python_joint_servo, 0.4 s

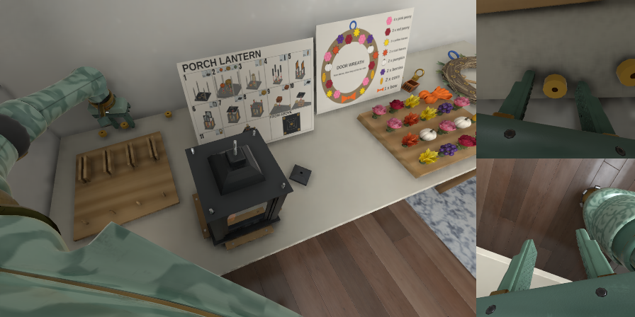R joints 94 94 -90 140 119 -104 -4, 300 -369 201, 1 0 -100, -99 12 -1, 48. L joints 42 61 -38 52 91 -78 32, 469 634 14, 15 8 -99, -46 89 0, 49. Torso joints 309. Base. Head 24 55. Camera 143 29 574, 52 23 -82, 40 -92 0
right.servo_j([1.636, 1.646, -1.576, 2.443, 2.080, -1.822, -0.076])
right.gripper.move(0.048)
left.servo_j([0.732, 1.064, -0.660, 0.910, 1.593, -1.354, 0.559])
left.gripper.move(0.049)
torso.move(0.309)
base.move(0.000, 0.000, 0.000)
head.move(0.413, 0.964)

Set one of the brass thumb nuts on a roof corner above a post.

left.servo_j([0.734, 1.063, -0.660, 0.906, 1.594, -1.355, 0.556])
left.gripper.move(0.016)
head.move(0.413, 0.962)
